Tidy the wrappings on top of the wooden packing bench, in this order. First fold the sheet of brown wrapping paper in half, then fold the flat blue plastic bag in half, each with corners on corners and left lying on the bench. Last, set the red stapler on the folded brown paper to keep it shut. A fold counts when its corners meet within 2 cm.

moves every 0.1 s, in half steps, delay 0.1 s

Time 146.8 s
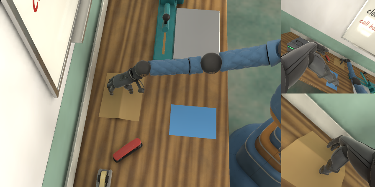C562 R472864443499600500400499503076t517500624i528593625m506593624r483593621e574813452 L613734332466549580590491543096t517513622i529394624m506393625r482393621e691773280

R507528516500514500500
R507528514500512502500
R506520508500508502500
R506518504
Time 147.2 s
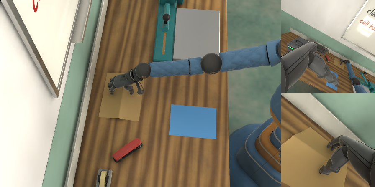C562 R472871446499600500401499511076t517500624i528593625m506593624r483593621e574814451 L613734332466549580590491543096t517513622i529394624m506393625r482393621e691773280

R504512500
R506504500
hold
hold
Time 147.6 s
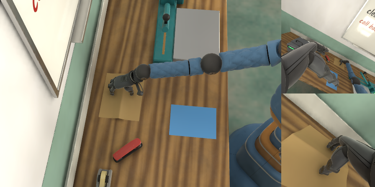C562 R472872446499600500401499512076t517500624i528593625m506593624r483593621e574812450 L613734332466549580590492543096t517513622i529394624m506393625r482393621e691773280

Rt500501500
Rt500503500i500497500m500497500r500498500
Rt500509500i499491500m500491500r501493500
Rt500502500i500499500m500499500
Rt500507500i500497500m500499500r501493500
Rt501511500i500496500m500498500r500495500
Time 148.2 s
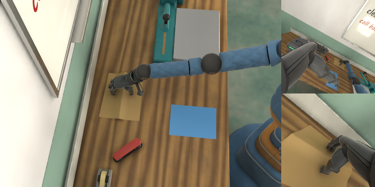C562 R472872446499600500401499512069t516503623i527588625m506589624r484587621e574812450 L613734332466549580590491543096t517513622i529394623m506393625r482393621e691773280

hold
Rt501509500i500496500m500496500r500497500
Rt500508500i500496500m500496500r500496500
Rt500508500i500495500m500496500r500495500
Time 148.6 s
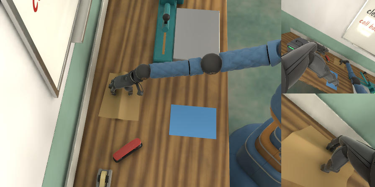C562 R472872446499600500401499512057t517510623i527583625m506585624r484582621e574812450 L613734332466549580590492543096t517513622i529394624m506393625r482393621e691773280

Rm500496500
Rt501507500i500496500m500496500r500496500
Rt501505500r500496500
Rt500503500m500497500r500496500
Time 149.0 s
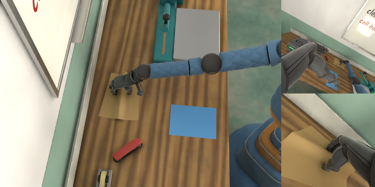C562 R472872446499600500401499512047t517516623i526578625m506581624r485577621e574812450 L613734332466549580590492543096t517513622i529394624m506393625r482393621e691773280

Rr500497500
Ri500499500m500498500r500497499
hold
Rt500501500
Rt500503500i500499500m500498500r500499500
R506498500t501507500i500496500m500497500
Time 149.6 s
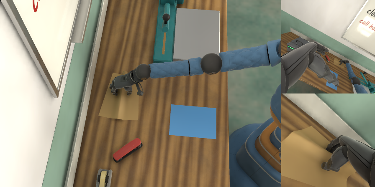C562 R472872446499600500401499512045t517516624i526576625m506578624r485572621e574812450 L613734332466549580590491543096t517513622i529394624m506393625r482393621e691773280

R506496500500500500500t501509499
R504494502t501508499i500496500m500497500r500498500
R504490502t500507499i500496499m500496500r500497500
R506486500i500496499r500496500
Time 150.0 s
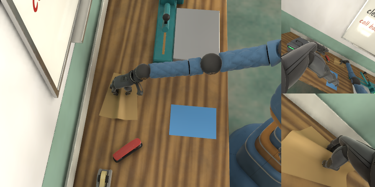C562 R472872446499600500401499512031t518525623i526571624m506573624r485570621e574812451 L613734332466549580590491543096t517513622i529394624m506393625r482393621e691773280

R506484500t500504500i500496500m500497500
R506482500t500503500i500497500m500497500r500497500
R506482500t500503500i500497500r500497500
Rt500504499i500496499m500497499r500497500
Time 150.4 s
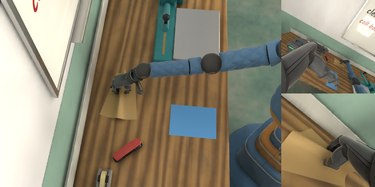C562 R472869446499600500401499512024t517529623i525567624m506570624r486566621e574814452 L613734332466549580590491543096t517513622i529394624m506393625r482393621e691773280

Rm500497499r500497500
Ri500497500
Rt500502500
R506494500m500499500r500499500
R506492500i500499500r500498500
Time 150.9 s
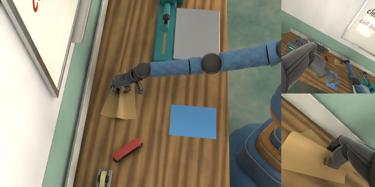C562 R472869446499600500401499512017t517532622i525564624m506567623r486563621e574814452 L613734332466549580590491543096t517513622i529394624m506393625r482393621e691773280

R504488500t500502500i500498500m500498501
R504480500
R506474502t500502500i500498500m500498500r500499500
R506472502t500503500i500498500m500497500r500498500
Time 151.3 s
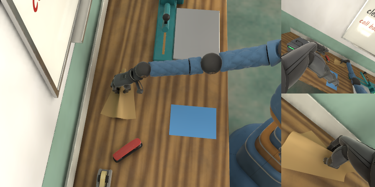C562 R472867446499600500401499512014t517534622i525562624m506565624r486561621e575814452 L613734332466549580590491543096t517513622i529394624m506393625r482393621e691773280

R504468500i500498500
R504464500t500503500i500497500m500498500r500498500
R506464500t500503499i500497499m500498499r500497500
R506464500i500497499m500498499
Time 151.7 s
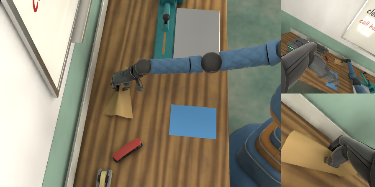C562 R472860446499600500401499512008t518537622i525560624m506562624r486559621e575814454 L613734332466549580590491543096t517513622i529394624m506393625r482393621e691773280

R504468500m500498500r500498500
R504472500t500501500
R504482500
Rr500499500
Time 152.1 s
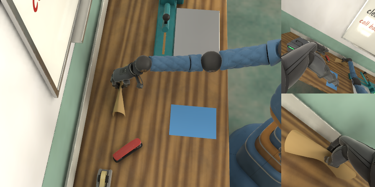C562 R472855446499600500401499512004t518539621i524558623m506560624r487557621e574813454 L613734332466549580590491543096t517513622i529394624m506393625r482393621e691773280

Rm500499500
Rt500499501i500500501
Rt500498501i500501501
Rt500497501r500499500
